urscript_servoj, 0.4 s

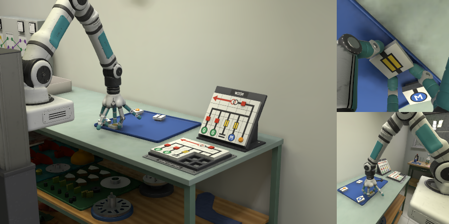R joints -12 36 115 0 29 -73, 522 101 888, 0 0 -100, 7 100 0, 53, tips 0 -34 146, 114 -37 128, 20 28 147, -21 28 147, -116 -38 126. Torso joints 744. Base. Camera -882 -1652 1574, 68 68 -27, 70 -71 -1
servoj([-0.2161, 0.6274, 2.0030, -0.0058, 0.5080, -1.2803])
rq_move(169)
set_thumb([0.000, -0.034, 0.146])
set_index([0.114, -0.037, 0.128])
set_middle([0.020, 0.028, 0.147])
set_ring([-0.021, 0.028, 0.147])
set_little([-0.116, -0.038, 0.126])
set_torso([0.744])
set_base([0.000, 0.000, 0.0000])

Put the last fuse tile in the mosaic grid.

rq_move(199)
set_thumb([0.000, -0.028, 0.145])
set_index([0.112, -0.036, 0.129])
set_middle([0.016, 0.021, 0.145])
set_ring([-0.016, 0.021, 0.145])
set_little([-0.117, -0.038, 0.125])
set_base([0.000, 0.000, -0.0001])
